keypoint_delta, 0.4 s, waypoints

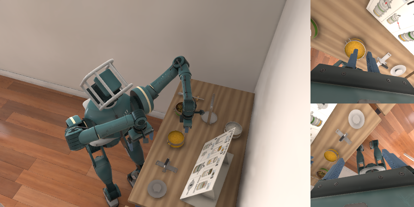R -85 1200 821, 0 100 0, -83 0 -55, 110. L 174 1351 1026, 1 100 0, -4 0 -100, 26. Base. Camera 1527, -1 74 67, 100 1 0

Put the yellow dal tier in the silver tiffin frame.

R500500500 L491544493520499502480500495 B500500500
